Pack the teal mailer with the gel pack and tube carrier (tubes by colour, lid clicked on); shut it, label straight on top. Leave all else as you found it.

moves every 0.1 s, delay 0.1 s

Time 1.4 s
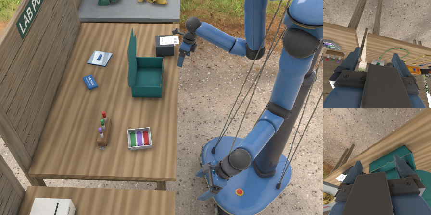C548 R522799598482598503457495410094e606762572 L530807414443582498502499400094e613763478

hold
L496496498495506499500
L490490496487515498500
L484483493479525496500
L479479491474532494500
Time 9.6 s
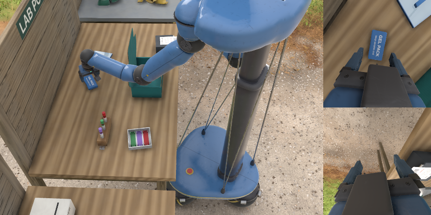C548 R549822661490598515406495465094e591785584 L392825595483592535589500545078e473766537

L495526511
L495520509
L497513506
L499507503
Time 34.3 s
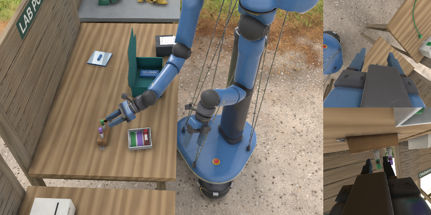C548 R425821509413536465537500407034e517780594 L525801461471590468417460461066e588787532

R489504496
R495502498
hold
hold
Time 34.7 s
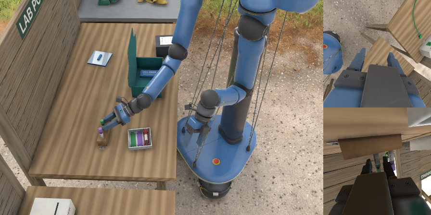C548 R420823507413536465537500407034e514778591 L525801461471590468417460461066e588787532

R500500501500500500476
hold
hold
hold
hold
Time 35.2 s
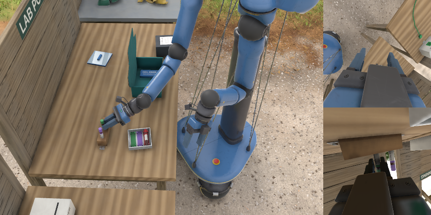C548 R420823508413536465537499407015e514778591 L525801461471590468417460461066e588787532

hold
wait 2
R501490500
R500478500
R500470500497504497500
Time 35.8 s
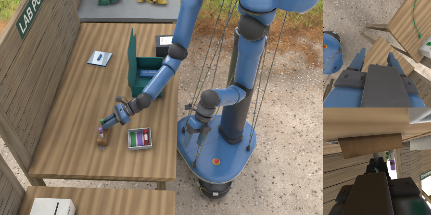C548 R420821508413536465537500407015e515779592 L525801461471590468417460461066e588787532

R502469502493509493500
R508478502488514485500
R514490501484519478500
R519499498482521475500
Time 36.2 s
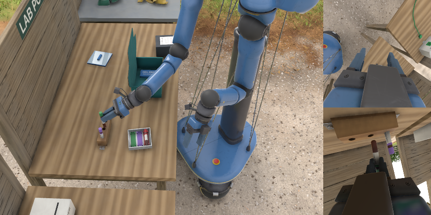C548 R422810508414543472524486404015e516779592 L525801461471590468417460461066e588787532

R522504496481520474500
R524506494481519474500
R525508493482519474500
R526509492484520473500
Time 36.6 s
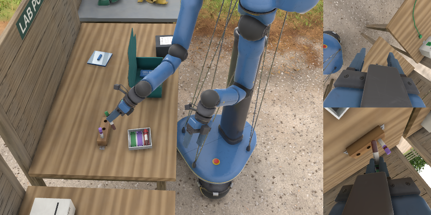C548 R431811507430568480483457411015e514776587 L525801461471590468417460461066e588787532

R527510492486521473500
R526511492487521473500
R526512492489522473500
R525513492492523473500
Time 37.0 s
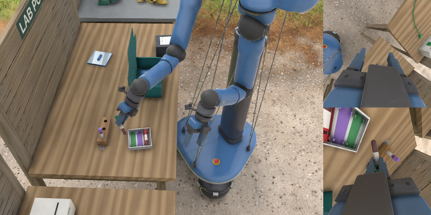C548 R443815503456588481439455434015e511773582 L525801461471590468417460461066e588787532

R524513494494524474500
R521514496496526474500
R517516497498527476500
R510517498500521482500
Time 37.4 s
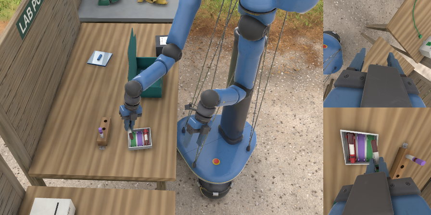C548 R454821501487598483407482468015e506768577 L525801461471590468417460461066e588787532

R505517500501513489500
R502511500500507495500
R501503500500502499500
hold
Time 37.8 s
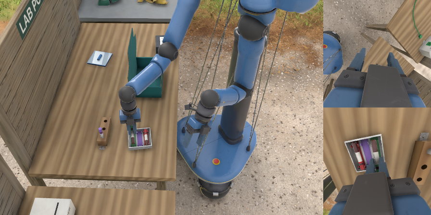C548 R457828500503599484400501490015e501764574 L525801461471590468417460461066e588787532

hold
R500507500500499501500
R500513499
R500512497498499501500
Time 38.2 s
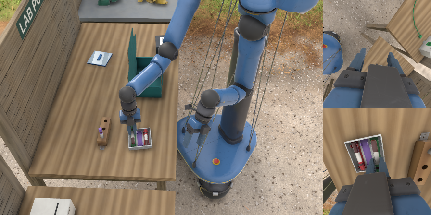C548 R457829500502599485401500490015e502764574 L525801461471590468417460461066e588787532

R500509495497500501500
R501509497492500499500
R500508499487500499500
R500507501487500499500
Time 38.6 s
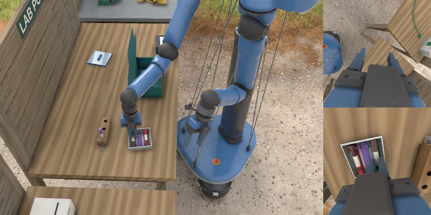C548 R457835498502597476401500489015e503767578 L525801461471590468417460461066e588787532

R500504501490500499510
R500502501494500499505
R500501500498500500500
hold
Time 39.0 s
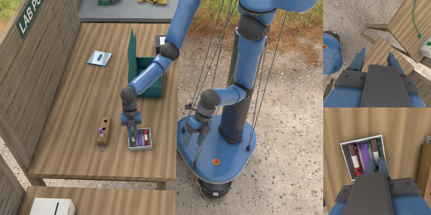C548 R457837499504593464401500489015e504770582 L525801461471590468417460461066e588787532

hold
hold
hold
hold
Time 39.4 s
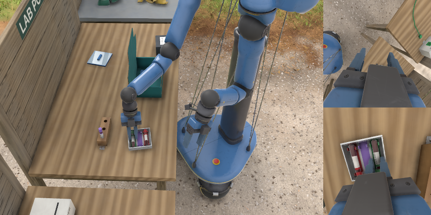C548 R457837499503593464401499489020e504770582 L525801461471590468417460461066e588787532

R500488501
R499477501500499501514
R496475501499493510500
R494478500499486521500
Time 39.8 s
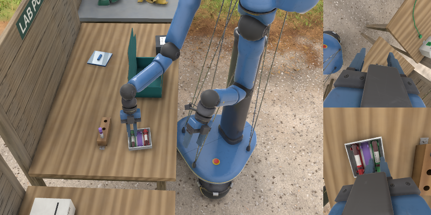C548 R456830499501593464401496487020e504771583 L525801461471590468417460461066e588787532

R490482500500483528500
R486487500502482531500
R483491500505481532500
R482493500508482533500
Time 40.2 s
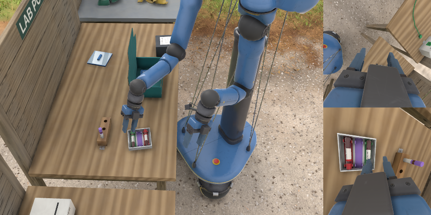C548 R451823499472588462418457462034e512776587 L525801461471590468417460461066e588787532

R481494500511482533500
R482495501513482532500
R483495501516482531500
R483497502519482531500
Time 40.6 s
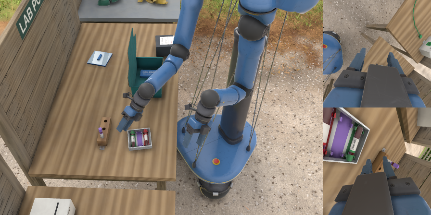C548 R443821499442573464461436434034e517778590 L525801461471590468417460461066e588787532

R483497501521482530500
R484497501523482530500
R486496501525483529500
R487497501527484528500
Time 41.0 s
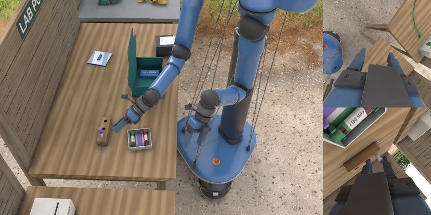C548 R435819500421550466515461409034e519779590 L525801461471590468417460461066e588787532

R488497500526485525500
R491497500523488521500
R495498501513494512500
R499500500504498504500
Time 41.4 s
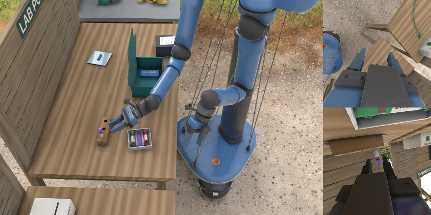C548 R431818499414536465537499407034e518778589 L525801461471590468417460461066e588787532

R500500500
hold
R498500500
R491502498
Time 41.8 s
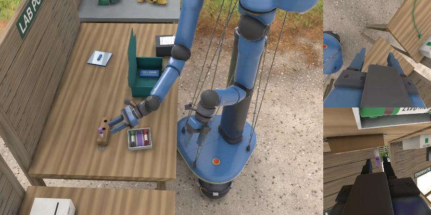C548 R431818499413535465538500407034e518778589 L525801461471590468417460461066e588787532

R484505495
R480507492499501499500
R479508492
R483506493
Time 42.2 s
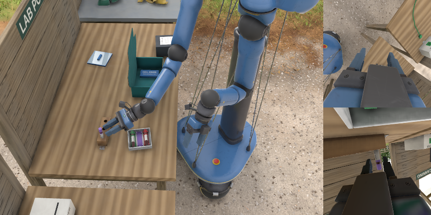C548 R423821496413536465537499407034e512773582 L525801461471590468417460461066e588787532

R489505496
R495502498
hold
R500499500
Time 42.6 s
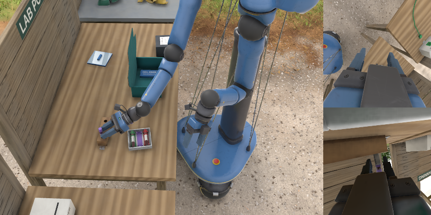C548 R420823495413536465537499407034e509770578 L525801461471590468417460461066e588787532

R500500500500500500476
hold
hold
hold
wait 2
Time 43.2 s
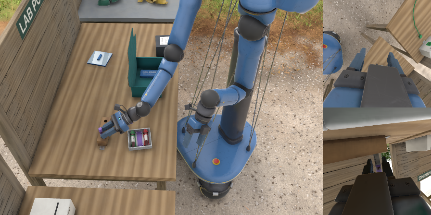C548 R420823495413536465537499407022e509770578 L525801461471590468417460461066e588787532

hold
hold
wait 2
R500489500
R500478500
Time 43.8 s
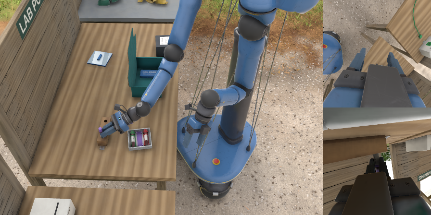C548 R420822495413536465537499407015e509770578 L525801461471590468417460461066e588787532

R501471501495503496500
R503469502488507492500
R507476501480513485500
R511488502474518479500
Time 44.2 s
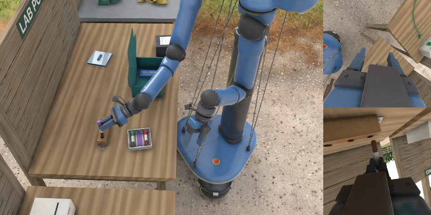C548 R421809496415542468525478406015e512773582 L525801461471590468417460461066e588787532

R516496502473519476500
R521501502475519474500
R525503502479519473500
R528506502482519472500
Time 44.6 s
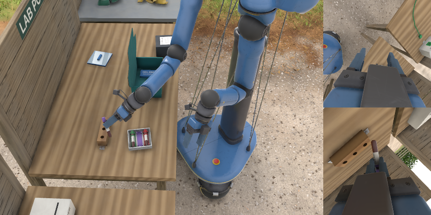C548 R429809496425559472488445418015e513774583 L525801461471590468417460461066e588787532

R531508502484519472500
R533510503487519471500
R534512503490519471500
R535512503492518471500
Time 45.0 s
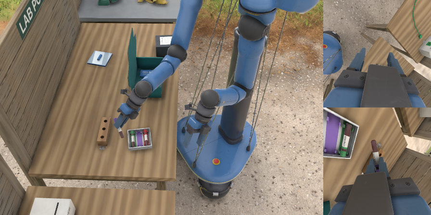C548 R445813498451584475436447445015e512773581 L525801461471590468417460461066e588787532

R535513504495518471500
R534515505498519471500
R530518505500521471500
R525520504502521473500
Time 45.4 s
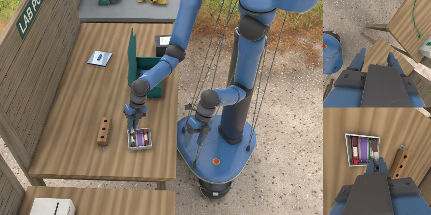C548 R460820500485597480407480471015e509771579 L525801461471590468417460461066e588787532

R516521503502517481500
R508520502502512489500
R503513502501506495500
hold
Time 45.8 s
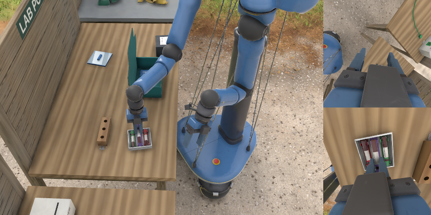C548 R465828500502599484401500489015e506768577 L525801461471590468417460461066e588787532

R500500500500500500500
hold
hold
R500507501
